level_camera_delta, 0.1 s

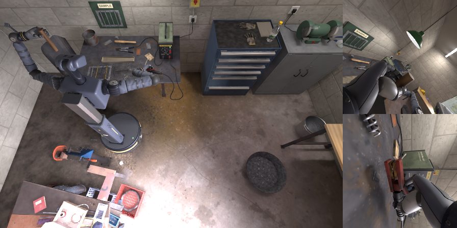R -230 1424 1154, 73 68 7, 4 -15 99, 23, tips 16 26 125, 21 65 126, 5 64 125, -12 58 121, -27 60 109. L -967 861 1051, 92 0 -40, -40 0 -92, 21, tips 15 -28 124, 20 -65 125, 4 -65 125, -13 -64 122, -28 -60 109. Base. Camera 2280, -1 91 41, 100 1 0

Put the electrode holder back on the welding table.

R499513499498498504485t499523493i499487496m500492497r500500500l500500500 L500499499500500500485t504464485i500521492m501509496r501507498l500500500 B500500500
